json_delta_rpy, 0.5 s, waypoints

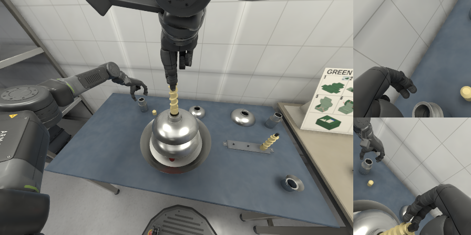R 432 82 388, 0 0 -100, 97 26 0, 18, tips 16 29 124, 24 61 126, 6 63 125, -10 42 56, -22 42 51. L 690 349 120, 0 0 -100, -87 49 0, 61, tips 15 -8 124, 24 -84 126, 6 -84 125, -10 -40 66, -21 -39 59. Base. Head 10 39. Camera 150 17 558, 66 13 -74, 17 -98 -2

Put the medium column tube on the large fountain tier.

{"right": {"position": {"x": 3.3, "y": -0.8, "z": -10.5}, "rotation": {"roll": -0.1, "pitch": 0.1, "yaw": 1.5}, "grip": 0.04, "thumb": {"thumb_x": 1.0, "thumb_y": 10.8, "thumb_z": -3.0}, "index": {"index_x": -1.0, "index_y": -5.0, "index_z": -1.6}, "middle": {"middle_x": -0.5, "middle_y": -5.6, "middle_z": -2.0}, "ring": {"ring_x": -0.5, "ring_y": -0.4, "ring_z": 0.5}, "little": {"little_x": 0.4, "little_y": 0.0, "little_z": 0.0}}, "left": {"position": {"x": 0.7, "y": 0.9, "z": -7.2}, "grip": 0.42, "thumb": {"thumb_x": 1.1, "thumb_y": -15.6, "thumb_z": -1.0}, "index": {"index_x": 0.0, "index_y": 9.0, "index_z": -1.0}, "middle": {"middle_x": 0.0, "middle_y": 9.5, "middle_z": -1.0}, "ring": {"ring_x": 0.0, "ring_y": -1.0, "ring_z": -2.0}, "little": {"little_x": 0.0, "little_y": -1.0, "little_z": -2.0}}}
